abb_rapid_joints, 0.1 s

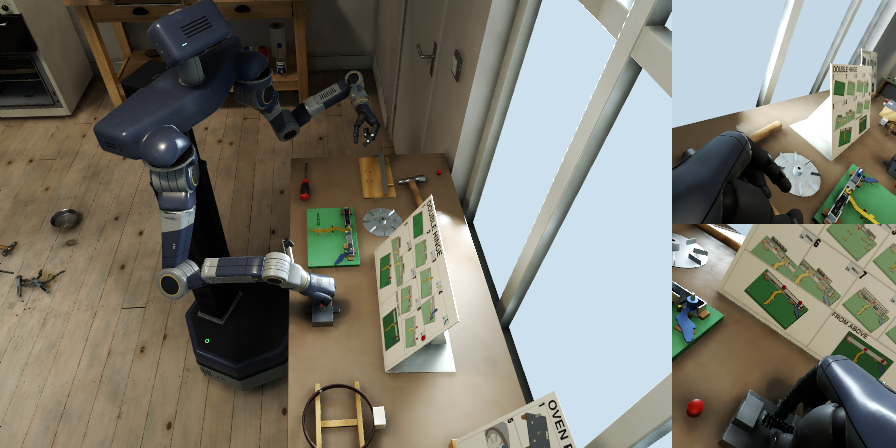R joints 69 29 -75 100 44 -71 -12, 472 -190 901, -6 12 -99, 90 44 0, 2, tips 15 34 124, 16 58 125, 7 45 63, -10 42 56, -22 42 51. L joints 85 37 -39 82 90 -104 -7, 385 376 1039, -7 -82 -57, -100 9 0, 9, tips 15 -30 124, 15 -64 125, 7 -44 74, -10 -40 66, -22 -39 60. Torso joints 651. Base. Camera 807 -908 2077, -25 63 -74, 93 37 0
T_ROB_R: MoveAbsJ [69.2,28.7,-74.5,99.7,44.4,-71.3,-12.1], vmax, fine, tool0;
T_ROB_R: g_MoveTo 2.2;
T_ROB_R: Set_thumb [15.1,34.3,124.0];
T_ROB_R: Set_index [15.9,58.0,124.9];
T_ROB_R: Set_middle [6.6,45.0,63.2];
T_ROB_R: Set_ring [-10.2,41.8,56.4];
T_ROB_R: Set_little [-22.0,41.9,51.1];
T_ROB_L: MoveAbsJ [85.3,37.2,-39.1,82.0,90.0,-104.2,-6.5], vmax, fine, tool0;
T_ROB_L: g_MoveTo 8.7;
T_ROB_L: Set_thumb [15.1,-30.2,124.2];
T_ROB_L: Set_index [15.4,-64.0,125.4];
T_ROB_L: Set_middle [6.5,-43.9,73.7];
T_ROB_L: Set_ring [-9.9,-40.0,66.1];
T_ROB_L: Set_little [-21.7,-38.7,59.7];
Set_torso [651.3];
Set_base [0.0,0.0,0.0];

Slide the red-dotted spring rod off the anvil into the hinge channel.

T_ROB_R: MoveAbsJ [68.1,30.0,-73.3,101.0,45.0,-72.9,-10.5], vmax, fine, tool0;
T_ROB_R: g_MoveTo 0.1;
T_ROB_R: Set_thumb [16.0,44.8,120.4];
T_ROB_R: Set_index [17.6,48.0,121.4];
T_ROB_R: Set_middle [6.6,45.4,62.7];
T_ROB_R: Set_ring [-10.5,41.6,56.8];
T_ROB_R: Set_little [-21.7,42.3,50.6];
T_ROB_L: Set_thumb [15.3,-30.6,124.2];
T_ROB_L: Set_index [15.3,-63.7,125.4];
T_ROB_L: Set_middle [6.5,-43.9,73.6];
T_ROB_L: Set_ring [-9.9,-40.0,66.3];
T_ROB_L: Set_little [-21.4,-39.1,59.4];
Set_base [0.0,0.1,0.0];
